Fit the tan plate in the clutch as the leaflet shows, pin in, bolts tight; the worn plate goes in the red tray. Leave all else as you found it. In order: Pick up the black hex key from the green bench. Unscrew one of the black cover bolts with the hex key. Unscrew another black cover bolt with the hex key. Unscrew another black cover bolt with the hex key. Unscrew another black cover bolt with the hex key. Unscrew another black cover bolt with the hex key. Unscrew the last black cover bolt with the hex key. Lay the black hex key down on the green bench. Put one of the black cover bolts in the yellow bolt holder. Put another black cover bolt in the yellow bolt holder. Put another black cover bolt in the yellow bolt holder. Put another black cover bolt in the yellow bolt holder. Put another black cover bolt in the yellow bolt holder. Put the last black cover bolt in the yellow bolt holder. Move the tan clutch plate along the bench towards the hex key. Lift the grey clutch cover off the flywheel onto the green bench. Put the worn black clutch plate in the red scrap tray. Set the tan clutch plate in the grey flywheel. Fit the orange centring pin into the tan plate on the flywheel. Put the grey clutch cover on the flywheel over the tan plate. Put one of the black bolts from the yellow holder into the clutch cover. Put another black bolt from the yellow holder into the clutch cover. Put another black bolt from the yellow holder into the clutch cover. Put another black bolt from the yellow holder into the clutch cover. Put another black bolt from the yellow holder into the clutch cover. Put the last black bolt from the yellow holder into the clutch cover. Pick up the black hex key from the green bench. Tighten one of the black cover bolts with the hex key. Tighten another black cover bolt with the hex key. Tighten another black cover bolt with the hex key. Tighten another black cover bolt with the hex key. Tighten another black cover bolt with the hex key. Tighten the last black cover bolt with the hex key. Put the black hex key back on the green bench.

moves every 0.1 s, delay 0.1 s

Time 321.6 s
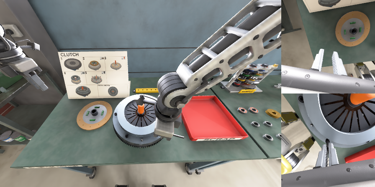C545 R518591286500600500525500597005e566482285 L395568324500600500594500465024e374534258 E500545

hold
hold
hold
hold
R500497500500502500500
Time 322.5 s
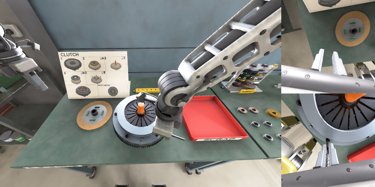C545 R517589285500600500552500585005e563478282 L395568324500600500594500465024e374534258 E500545

R497501498500557499500
R497500499500557499500
R497500500501557500500
R497501500501557500500
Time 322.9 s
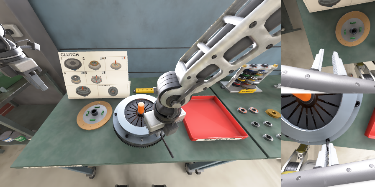C545 R516589284500600500599500516005e551472275 L395568324500600500594500465024e374534258 E500545

R497501500500557500500
R497501502500557500500
R498501502500553500500
R499500501500533500500
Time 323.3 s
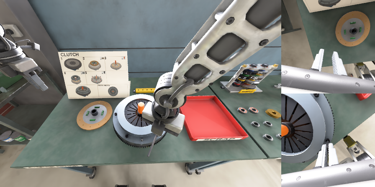C545 R515590285500600500577500436005e541469269 L395568324500600500594500465024e374534258 E500545

R499500501500511500500
hold
R500500500
hold
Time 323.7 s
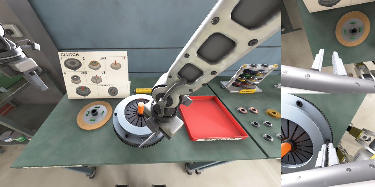C545 R515590285500600500563500422005e539469268 L395568324500600500594500465024e374534258 E500545

R500501499500498500500
R501503499500496500500
R501503499500494500500
R501503500500491500500
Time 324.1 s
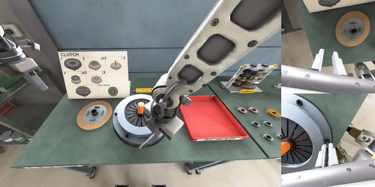C545 R515591285500600500566500425005e539470269 L395568324500600500594500465024e374534258 E500545

R501502499499473500500
R502500499499453500500
R503499499500444500500e522505514
R503500499500443500500
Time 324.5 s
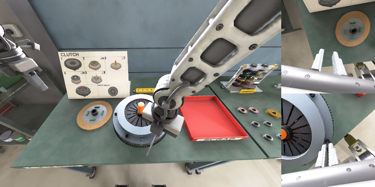C545 R515591284500600499590500456005e543471272 L395568324500600500594500465024e374534258 E500545

R503500499500443500500
R503500500500443500500
R503500501500443500500
R503500502499443501500
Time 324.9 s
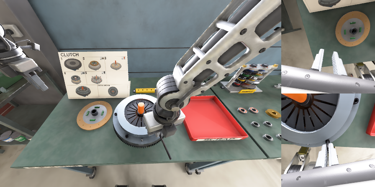C545 R517591284501600500586499550005e556476280 L395568324500600500594500465024e374535258 E500545

R502500502499443501500
R502500503500443500500
R501500503500443500500e517514509
R500500503500443500500
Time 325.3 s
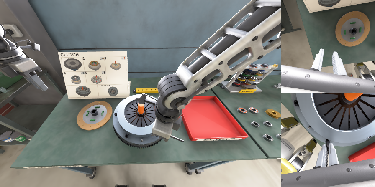C545 R518591286500600500517500598005e567483286 L395568323500600500594500465024e374535258 E500545

R499499503500443500500
R499499503500443500500e512513507
R498500503500443500500
R497500502500443500500e507512507
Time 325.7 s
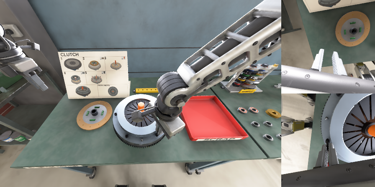C545 R517591287500600500437500577005e572489289 L395568324500600500594500465024e374534258 E500545

R497500502500443500500
R497500501500443500500e505510505
R497500500499442500500
R497500499499442500500e503508504
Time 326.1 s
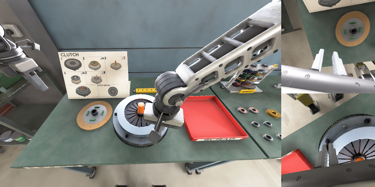C545 R516591288500600501401500513005e574493291 L395568324500600500594500465024e374534258 E500545

R497500499500443500500
R497500498500447500500
R498500499500467500500
R499500500500488501500
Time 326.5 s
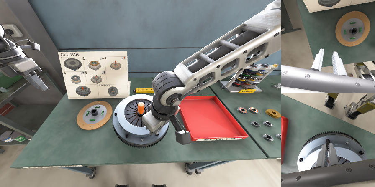C545 R515591287500600500429500430005e576498293 L395568324500600500594500465024e374534258 E500545

hold
R500500500500500500500
R500499500
R500498500500502500500
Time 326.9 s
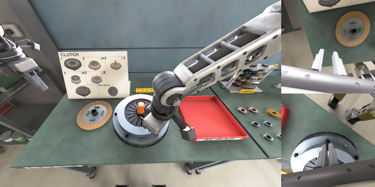C545 R515591287500600500432500426005e576498293 L395568324500600500594500465024e374534258 E500545

R500496500500504500500
R500493500
R500491500500502500500
R500485500500506500500e504489493
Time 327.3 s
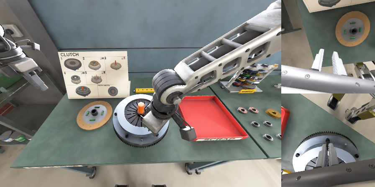C545 R515589287500600500430500429005e577497292 L395568324500600500594500465024e374534258 E500545

R501478500500513500500e505485489
R501467502500522500500e509481484
R500460504500531500500e509478481
R496471511500541500500e499481486
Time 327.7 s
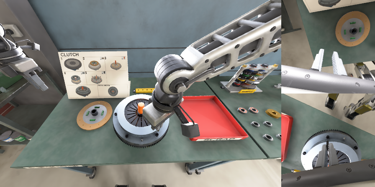C545 R515577288500600500414500449005e580489285 L395568324500600500594500465024e374534258 E500545

R491487518500549500500e488486493
R489497522500552499500e482489497
R489499522500553500500e480489498
R489500521500553500500e479489498
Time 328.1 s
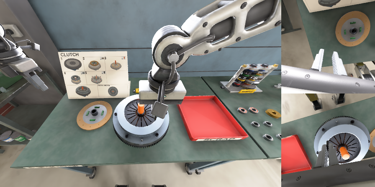C545 R512571295500600500402500521005e574483283 L395568323500600500594500465024e374534258 E500545

R489500520501553500500e477490497
R488500520501553500500e476491497
R487500520501553500500e475492497
R487500520500553500500e474493497
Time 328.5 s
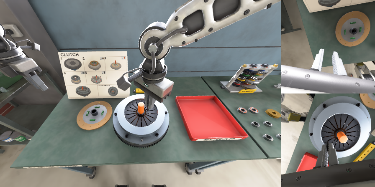C545 R507571304500600500448500585005e563479282 L395568324500600500594500465024e374535258 E500545

R487500519500552500500e473494496
R487500519501552500500
R486500519501553500500e478502501
R485500520500553500500e485509508
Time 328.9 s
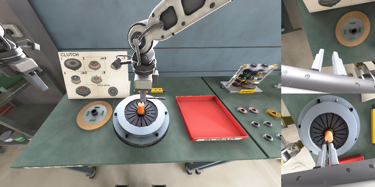C545 R501571313500600500525500597005e552478282 L395568324500600500594500465024e374535258 E500545

R485500520500553500500e489513512
R485500520500553500500e490515512
R484500520500553500500e489516512
R483500521501553499500e490519514
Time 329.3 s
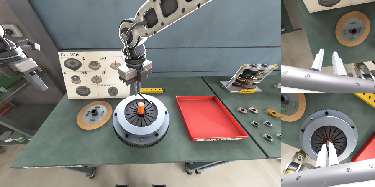C545 R495571321500600500582500558005e548482286 L395568324500600500594500465024e374534258 E500545

R484500522501553499500e490521514
R484500522500553500500e489521513
R484501521500552500500e489524513
R486507519501548500500e490526513
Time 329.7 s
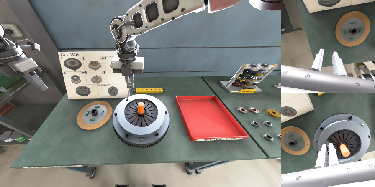C545 R488571330500600499598500481005e543491292 L395568324500600500594500465024e374534258 E500545

R489515515501542500500e491525511
R494521509500530500500e495521509
R498525503500520500500e499518508
R499526501500515500500e500515505
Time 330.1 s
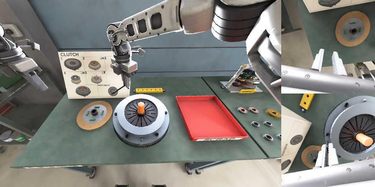C545 R483577337500600499569499428005e540502297 L395568324500600500594500465024e374534258 E500545

R499525500500513500500e500515505
R499523500500511500500e501515505
R500519501501510501500e501511504
R500511501e501506502
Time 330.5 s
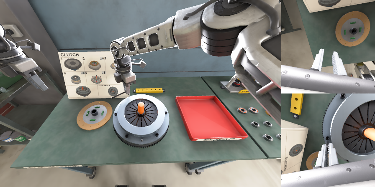C545 R483589337500600499551499414005e539511300 L395568324500600500594500465024e374535258 E500545

R500503500500502500500
hold
hold
R501502500
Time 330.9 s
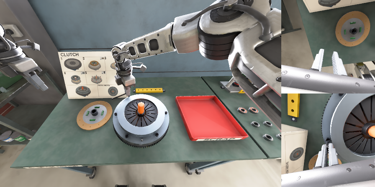C545 R483591337500600500548500412005e539511300 L395568324500600500594500465024e374534258 E500545

R501503500
R501503500500498500500
R501502500500496500500
R501502500500495500500
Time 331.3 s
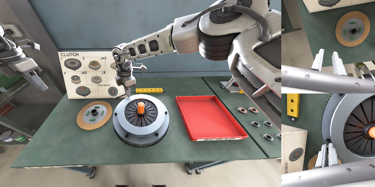C545 R483592337500600500550500413005e540512300 L395568324500600500594500465024e374534258 E500545

R500502499500495500500
hold
R500501500500499500500
hold
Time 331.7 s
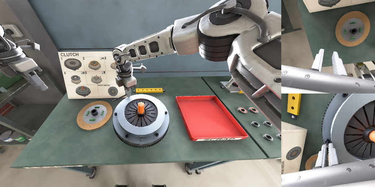C545 R483593337500600500555500416005e540512300 L395568324500600500594500465024e374534258 E500545

hold
R501500499500477500500
R502501498500453500500
R502501498500445500500
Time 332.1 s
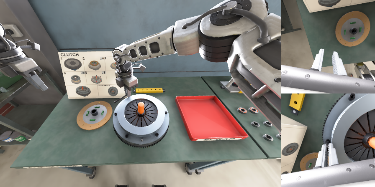C545 R484593337500600500580500440005e541513301 L395568324500600500594500465024e374534258 E500545

R503501499500445500500
R503501499500445500500
R503502500500445500500
R502502500499444500500
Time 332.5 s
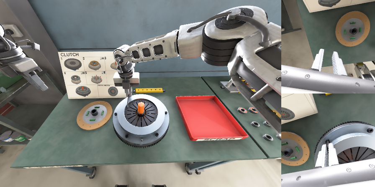C545 R485593336500600501598500518005e545516302 L395568324500600500594500465024e374534258 E500545

R502501501499444500500
R501501501500445500500
R501501502500449500500e501504501
R500501501500468500500
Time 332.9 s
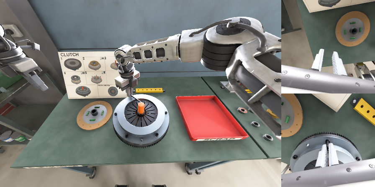C545 R486593337501600501561499579005e546519303 L395568324500600500594500465024e374534258 E500545

R500501500500488501500
hold
hold
R499500501499477500500
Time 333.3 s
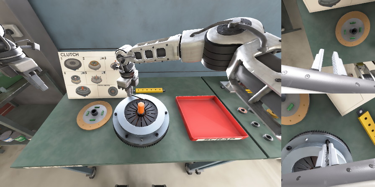C545 R486593337500600501545499590005e547519303 L395568324500600500594500465024e374534258 E500545

R499499502500453500500
R499499502500445500500
R499499502500444501500
R498499502499444501500
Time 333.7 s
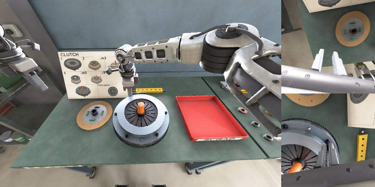C545 R486593338500600501470499595005e547522303 L395568323500600500594500465024e374534258 E500545

R497499502499444501500
R497499501500443500500
R496499501500443501500e498503500
R496499500500444501500e498501500
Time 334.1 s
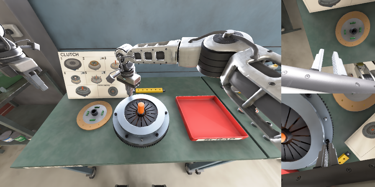C545 R486593339500600500408500540005e547524304 L395568324500600500594500465024e374534258 E500545

R496499500500444500500
R496499499500443500500
R496499498499443500500
R497499498499444500500
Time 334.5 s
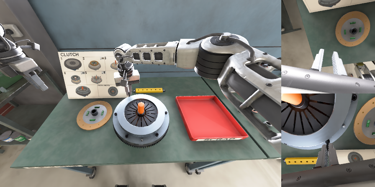C545 R484593339500600500405500467005e546526304 L395568324500600500594500465024e374534258 E500545

R497498497500448501500
R498494498500469501500
R499491499500496500500
R500493500500525500500
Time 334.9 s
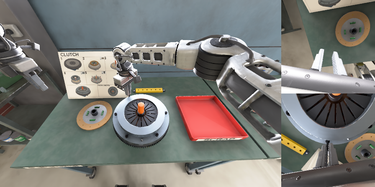C545 R483591339500600500437500422005e546526304 L395568324500600500594500465024e374534258 E500545

R502498502500547500500
R504500502500557500500
R503500501500559500500e500494500
R503500500500559500500
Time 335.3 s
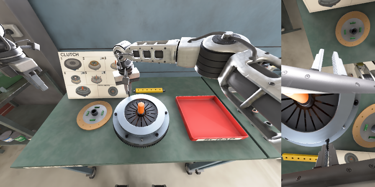C545 R484590339500600500401500490005e546524304 L395568323500600500594500465024e374534258 E500545

R503500500500558500500
R503501499500558500500
R503501499500559500500
R502500498500559500500
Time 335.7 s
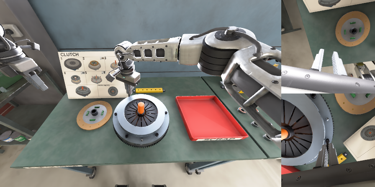C545 R486591339500600500429500570005e547522304 L395568324500600500594500465024e374534258 E500545

R502500497500558500500e501491499
R501500497500558500500
R500500497500559500500
R500500497500558500500
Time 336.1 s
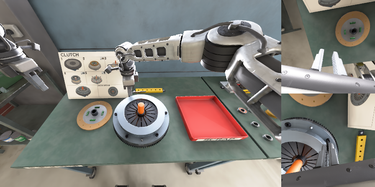C545 R486591338500600500498500600005e547520303 L395568324500600500594500465024e374534258 E500545

R500500497500558500500
R499501498500559500500
R497501498500559500500e494491497
R497500499500558500500
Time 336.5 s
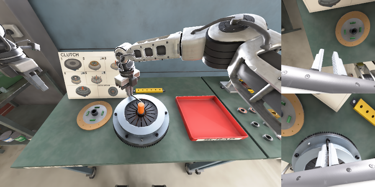C545 R486591337500600500576500565005e547518303 L395568324500600500594500465024e374534258 E500545

R497500499500558500500
R498500500500559499500
R497500500500559500500
R497500501500558500500
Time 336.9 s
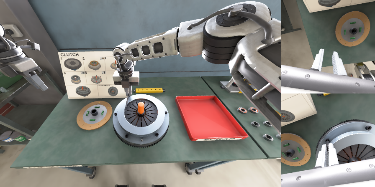C545 R484591336500600500596500471005e543513301 L395568324500600500594500465024e374534258 E500545

R498500501499558500500
R498500502500558500500
R498500503500554500500e495497498
R499500501500534500500
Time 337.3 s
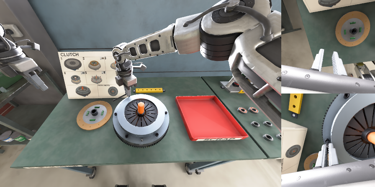C545 R483591337500600500541500409005e540511300 L395568324500600500594500465024e374534258 E500545

R500501500500512500500
R500500500500502500500
hold
hold
R500502500500498500500
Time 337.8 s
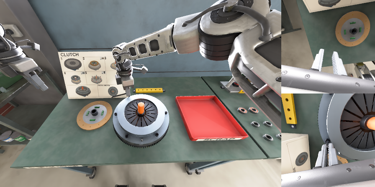C545 R483591337500600500531500405005e540511300 L395568324500600500594500465024e374534258 E500545

R500503500500496500500
R500503500500495500500
R500503499500491500500
R501502498500473500500
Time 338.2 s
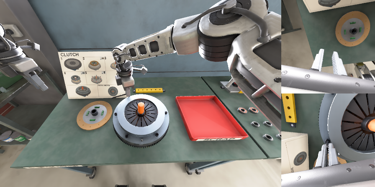C545 R483592337500600500537500407005e540512300 L395568324500600500594500465024e374534258 E500545

R501501498500453500500
R502501498499444500500
R502500498499443500500
R502500499500443500500
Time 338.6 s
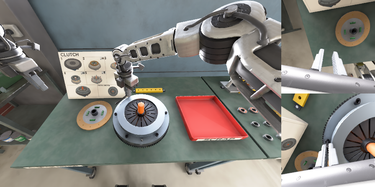C545 R484592337500600500588500452005e543515302 L395568324500600500594500465024e374534258 E500545

R502500499500443500500
R502500500500443501500
R502500501500443501500
R502500501500442501500
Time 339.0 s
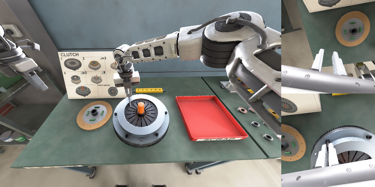C545 R485592336501600500597499525005e545517302 L395568324500600500594500465024e374534258 E500545

R501500502500442500500
R501500502500443500500
R500500502500443501500
R499500503499443501500
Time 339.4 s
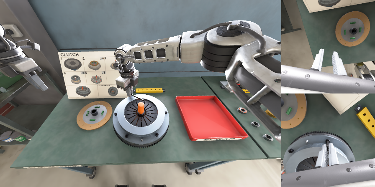C545 R486592337500600501534499594005e548521303 L395568324500600500594500465024e374534258 E500545

R498500503499443500500
R498500502500442500500e498503500
R497500502500442501500
R497500501500443501500
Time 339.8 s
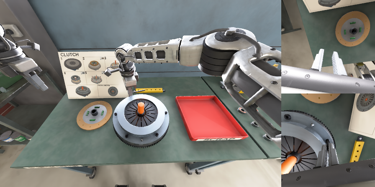C545 R486592339501600500459500591005e547523304 L395568323500600500594500465024e374534258 E500545

R496500501500443501500
R496500500500442501500
R496500500499442500500
R496500499499443500500
